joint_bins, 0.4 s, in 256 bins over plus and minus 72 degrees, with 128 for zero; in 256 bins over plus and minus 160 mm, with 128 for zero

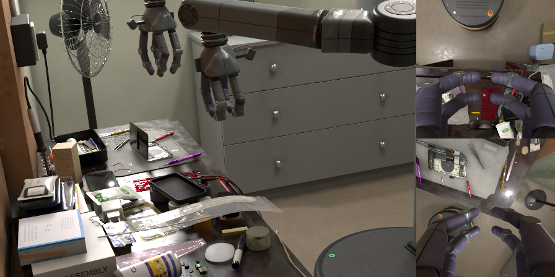R joints 77 52 -70 101 84 -101 114, 664 -253 184, 0 0 -100, 40 -92 0, 24, tips 22 -22 176, 22 22 176, -22 22 176, -22 -22 176. L joints 71 44 -69 91 -100 100 134, 598 141 130, -6 -1 -100, -1 100 -1, 17, tips 22 18 156, 22 -18 156, -22 -18 156, -22 18 156. Torso joints 557. Camera 992 1533 564, -23 -92 -32, -96 27 -8

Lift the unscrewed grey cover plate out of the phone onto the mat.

128 128 128 128 128 128 128 41 128 128 128 128 128 128 128 128 128 128 128 128 128 133 129 131 130 129 127 28 128 128 128 128 128 128 128 128 128 128 128 128 128
